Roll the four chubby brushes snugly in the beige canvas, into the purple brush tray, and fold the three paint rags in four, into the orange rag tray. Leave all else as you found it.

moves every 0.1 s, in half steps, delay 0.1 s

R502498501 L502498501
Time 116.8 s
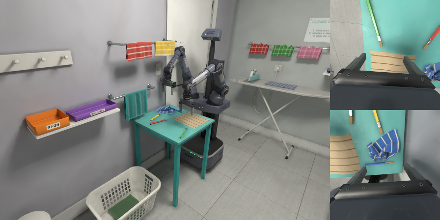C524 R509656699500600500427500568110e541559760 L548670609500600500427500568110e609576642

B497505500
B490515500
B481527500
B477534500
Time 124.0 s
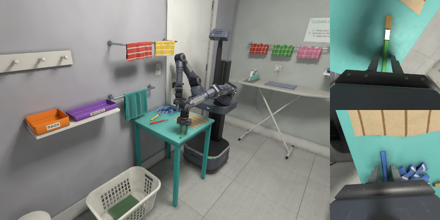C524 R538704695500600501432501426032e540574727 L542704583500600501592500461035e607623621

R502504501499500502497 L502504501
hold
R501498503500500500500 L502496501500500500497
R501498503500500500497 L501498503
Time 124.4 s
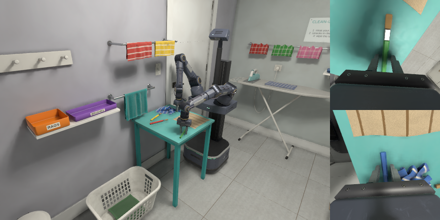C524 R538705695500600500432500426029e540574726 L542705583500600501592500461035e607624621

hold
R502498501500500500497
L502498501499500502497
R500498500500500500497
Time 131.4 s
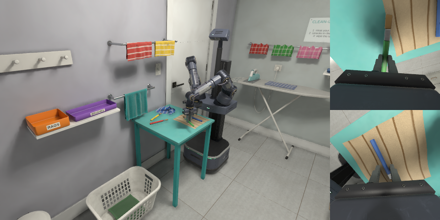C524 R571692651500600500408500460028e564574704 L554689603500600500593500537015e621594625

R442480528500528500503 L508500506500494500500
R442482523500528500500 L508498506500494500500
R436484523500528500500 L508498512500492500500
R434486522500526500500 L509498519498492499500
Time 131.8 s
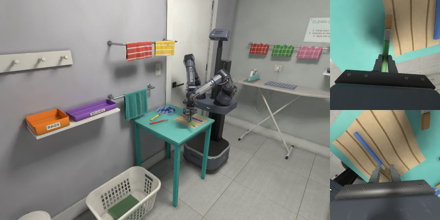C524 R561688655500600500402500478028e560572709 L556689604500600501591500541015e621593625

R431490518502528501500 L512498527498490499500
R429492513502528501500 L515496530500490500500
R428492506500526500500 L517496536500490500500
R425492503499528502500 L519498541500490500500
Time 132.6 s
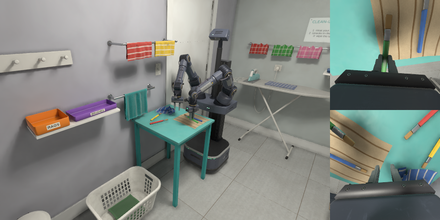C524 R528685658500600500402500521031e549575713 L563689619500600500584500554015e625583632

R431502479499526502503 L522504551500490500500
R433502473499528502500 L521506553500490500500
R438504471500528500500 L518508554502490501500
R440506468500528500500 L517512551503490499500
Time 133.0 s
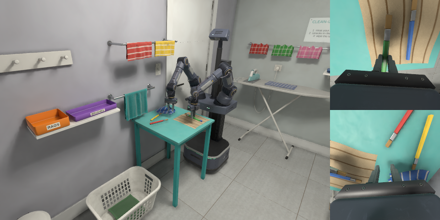C524 R515686654500600500408500538031e545580710 L567690629500600500581500559015e626580635

R445508466499526502500 L514516548501490498500
R448508464499528502500 L513518547500490500500
R452508464500528500500 L509520541500492500500
R455510463500528500500 L505524535500492500500
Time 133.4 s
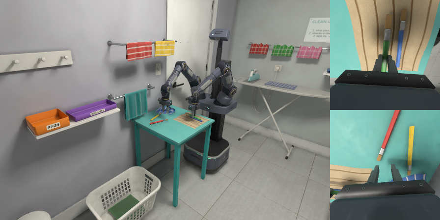C524 R503687647500600500417500556034e541589703 L570694639500600500576500565015e624578639

R461512464497526501500 L500524526500490500500
R467512466497526501500 L498522519500490500500
R470512468499528502500 L497520512500492500500
R474514469500528500500 L499518506
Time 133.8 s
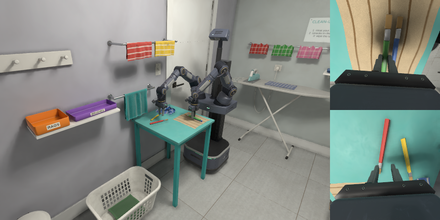C524 R493690638500600500432500574034e537603695 L570699645500600500571500571015e618580641

R479514473500528500503 L499516502
R483518479499528502500 L502516501
R491514485499520502500 L502512501
R496506494500510500500
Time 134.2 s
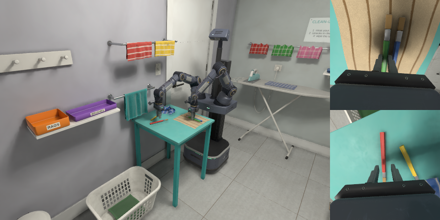C524 R488694633500600500449500586034e535613691 L570703645500600500570500571015e616582641

hold
hold
hold
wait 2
R502512501500500500497 L502498501500500500504
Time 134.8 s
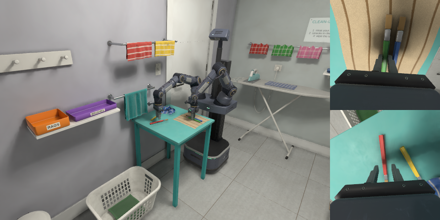C524 R488694632500600500451500587037e535614691 L570704645500600500570500571015e616582641

R502526501
R501534503
R501530503
R502528501
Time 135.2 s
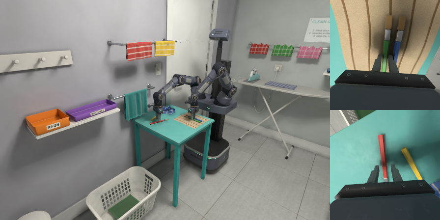C524 R488701632500600501451500587034e534618690 L570703645500600500570500571019e616582641

R502524501499500502497 L500498500
L500488500
R501502503500500500497 L501478503
R502498501 L501474503
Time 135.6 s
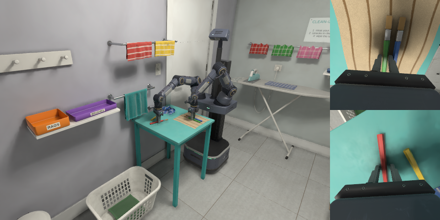C524 R488704632500600500451500587028e534619690 L570701645500600500570500571019e617580641

R504500502500500500497 L504472500500500500503
L520462493
R501496503500500500497 L540452489499500502506
L555460484
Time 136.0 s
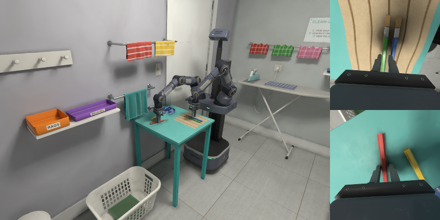C524 R488705632500600500451500587022e534619690 L572695644500600500570500571019e622577642

R502498501498500499497 L563472481500500500508
R502500501 L569482477
R501498503499500502497 L572486479
R501498503 L572490479
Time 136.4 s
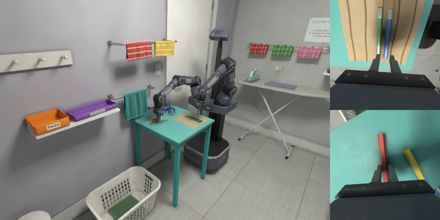C524 R488704632500600500451500587016e534619690 L587689639499600500570500571028e638570641

R502498501500500500497 L572494479500500500505
L570496478
L570498478501500498503
L570498478
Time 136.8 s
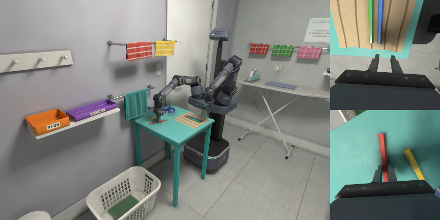C524 R488704632500600500451500587015e534619690 L601688635499600500570500571036e647568641

L565500480498500499500
L542500488
L514500497
hold
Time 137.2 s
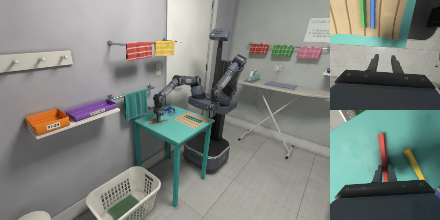C524 R488704632500600500451500587015e534619690 L612688631500600500570500571036e656566642

L499498502
hold
hold
hold
L499498502
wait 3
R503484503500486500500 L500500500
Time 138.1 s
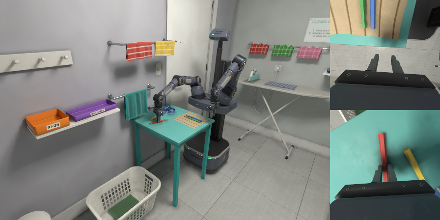C524 R488704632500600500451500587015e534619690 L611688631500600500570500571036e656566643

R507470503500470500500
R518460503500464500500
R528458506500464500500
R538460508500464500500 L501498503
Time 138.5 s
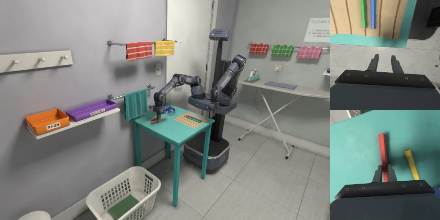C524 R489700632500600500437500577015e535615691 L611688631500600500570500571036e656566642

R545464511500466500500
R556468511500466500500
R562470513500464500500
R568474514500464500500
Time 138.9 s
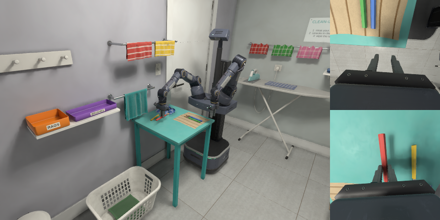C524 R499692634500600500419500558015e539602694 L611688631500600500570500571036e656566642

R572478514500464500500
R576482515500464500500
R574486516500466500500
R580488517501464498500
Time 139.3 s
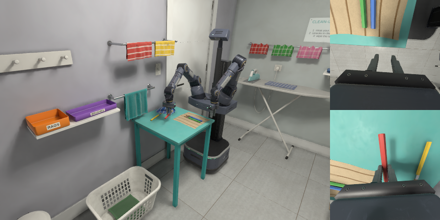C524 R516687637500600500405500532015e546588699 L611688631500600500570500571036e656566642

R582492518501464498500
R580496517500466500500
R580498517500466500500
R580500517500464500500
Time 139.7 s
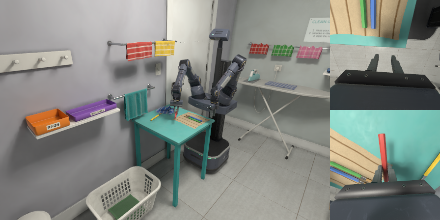C524 R531686640500600500400500509015e551583701 L611688631500600500570500571036e656566642

R575502517500464500500
R575506519501466498500
R575510519501466498500
R569514517500464500500e526492496
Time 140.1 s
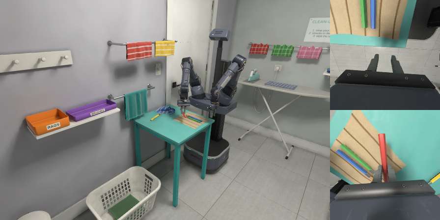C524 R549687643500600500402500480015e556578703 L611688631500600500570500571036e656566642

R566516518500464500500
R558518516500466500500
R555522515500464500500
R546526515500466500500
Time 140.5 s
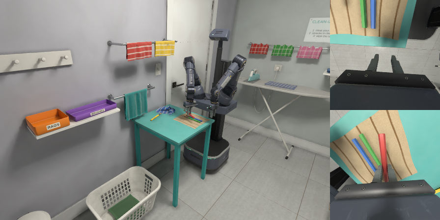C524 R561691646500600500410500457015e560577702 L611688631500600500570500571036e656566642

R541528516501464498500
R529528513500464500500
R519528511500468500500
R510524507498480499500
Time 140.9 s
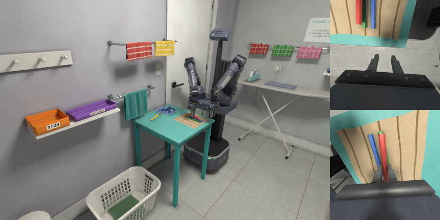C524 R570698649500600500426500433015e562580698 L611688631500600500570500571036e656566642

R503518503
hold
R499502502500500500500
hold
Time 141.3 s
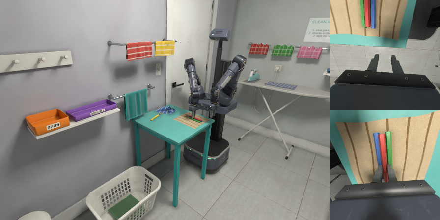C524 R571701649500600500430500429015e561581697 L611688631500600500570500571036e656566642

hold
R500500500500500500507
hold
R501500503
hold
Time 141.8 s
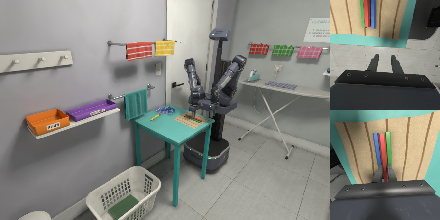C524 R571701649500600500430500428020e561581697 L611688631500600500570500571036e656566642

hold
R499496502500502500500
R494484504500512500500
R486470503500522500500
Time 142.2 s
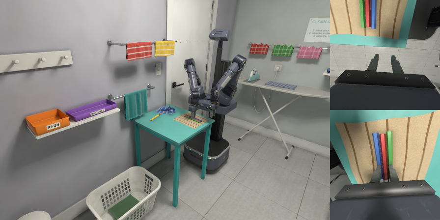C524 R571700649500600500428500431022e561580698 L611688631500600500570500571036e656566642

R472466505500526500500
R458466506500528500503
R449470508500528500500
R440472509500528500500
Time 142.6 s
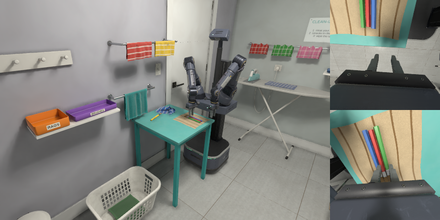C524 R564694650500600500417500445022e560578702 L611688631500600500570500571036e656566642

R431476509500528500500
R426478510500528500504
R424482509500526500500
R420484509499526502500
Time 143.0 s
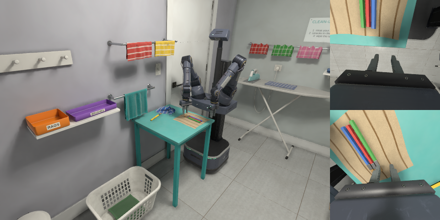C524 R549689652501600500407501463026e555576707 L611688631500600500570500571036e656566642

R415486509499528502500
R415488511500528500500
R412492512500528500500
R410494511500526500503
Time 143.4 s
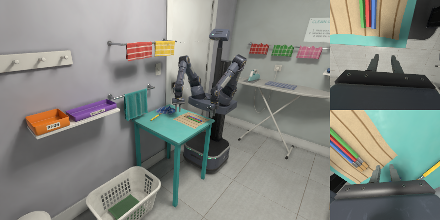C524 R531687654501600500402500483026e549577711 L611688631500600500570500571036e656566642

R413496510500526500500
R411498510500528500504
R414502509499528502500
R416504508499528502504
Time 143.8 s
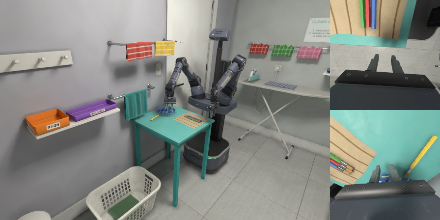C524 R510686656500600500400500505030e540582712 L611688631500600500570500571036e656566642

R421506507500526500500
R423508506500528500500
R428512506500528500500
R435516505499526502500
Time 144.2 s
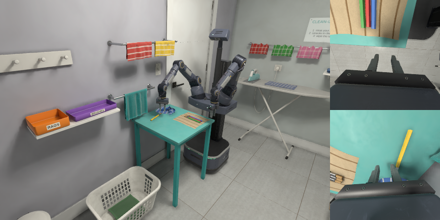C524 R495688657501600500403501523031e535587711 L611688631500600500570500571036e656566642

R444520504499526502503
R453522504500528500500
R461526500500528500500
R475526498499524502500
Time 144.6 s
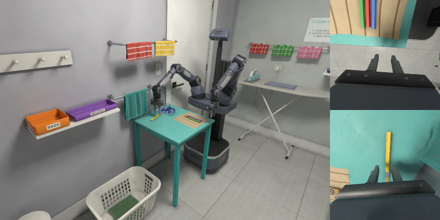C524 R483693658501600500409501542034e530595708 L611688631500600500570500571036e656566642

R487518499499516502500
hold
hold
hold
hold
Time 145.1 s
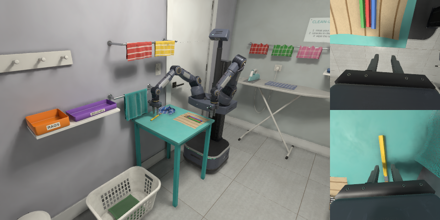C524 R480696657500600500414500551034e528599707 L611688631500600500570500571036e656566642

R502510501500500500497
R500522500
R500528500
R502526501500500500497
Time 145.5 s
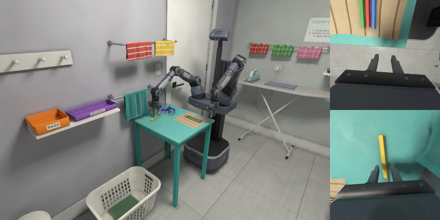C524 R480700657500600500414500551031e528601706 L611688631500600500570500571036e656566642

R502524501
R501522503
R501512503
R502504501
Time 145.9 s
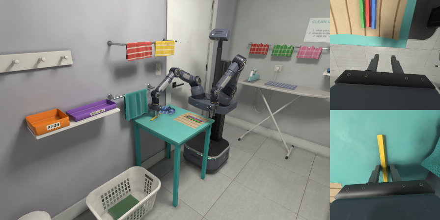C524 R480705657500600500414500551030e527604705 L611688631500600500570500571036e656566642

hold
R502498501500500500497
hold
hold
R500498500500500500497
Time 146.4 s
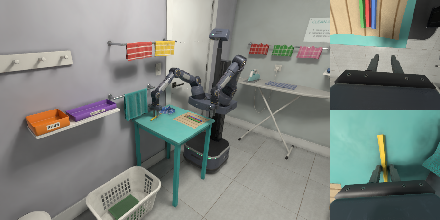C524 R481705657500600500414500551027e527604705 L611688631500600500570500571036e656566642

hold
R501498503500500500497
R501498503
R502498501499500502497
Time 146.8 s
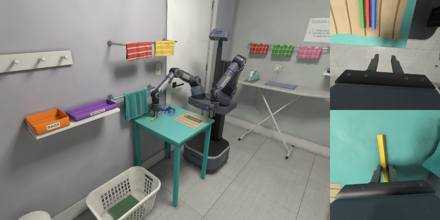C524 R480704657500600500414500551021e527604705 L611688631500600500570500571036e656566642

hold
R502498501500500500497
hold
R501498503500500500497
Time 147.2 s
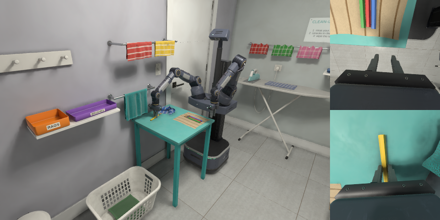C524 R481704657500600500414500551015e527604705 L611688631500600500570500571036e656566642

hold
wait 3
R504482500500488500500
R509464499500478500500
R522454499500472500500
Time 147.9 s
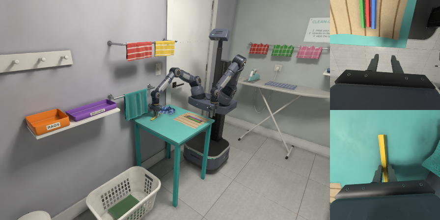C524 R481702657500600500411500546015e528601706 L611688631500600500570500571036e656566642

R533454499500472500500
R547454496500472500500
R559458495500472500500
R567464496500474500500
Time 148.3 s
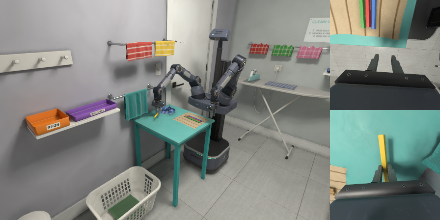C524 R489693656500600500404500527015e532592709 L611688631500600500570500571036e656566642

R572468494500474500500
R579474493501472498500
R588478492501472498500
R590482493500472500500
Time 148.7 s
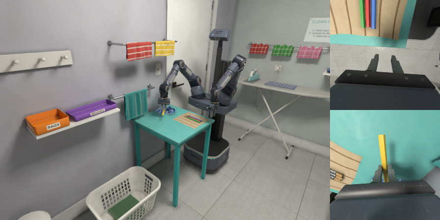C524 R505687654500600500400500507015e539583711 L611688631500600500570500571036e656566642

R592486494500472500500
R594490495500474500500
R595494493500474500500e539476495
R596498494500472500500
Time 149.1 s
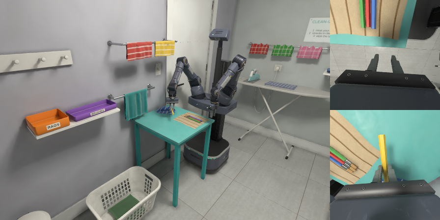C524 R525684653500600500401500486015e547577711 L611688631500600500570500571036e656566642

R592500494501474498500
R592506494501472498500
R590510493500472500500
R585514495500474500500
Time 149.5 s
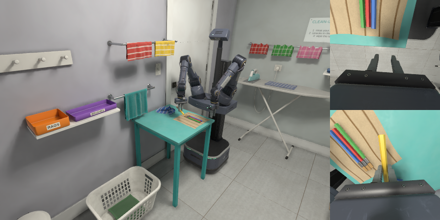C524 R544685651500600500406500466015e554575709 L611688631500600500570500571036e656566642

R580516495500474500500
R575522497498472499500
R569526497499472497500
R557530498501472498500
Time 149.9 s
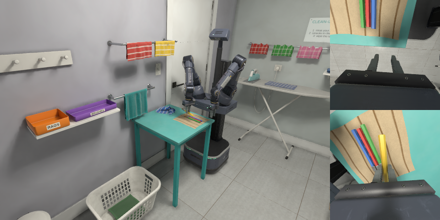C524 R561690649500600500415500448015e559576704 L611688631500600500570500571036e656566642

R548532499500472500500
R539534501500472500500
R525530502500476500500
R513520501498486499500
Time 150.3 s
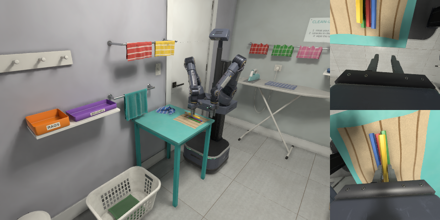C524 R570697649500600501427501432015e561580699 L611688631500600500570500571036e656566642

R504506502498494499500
hold
hold
hold
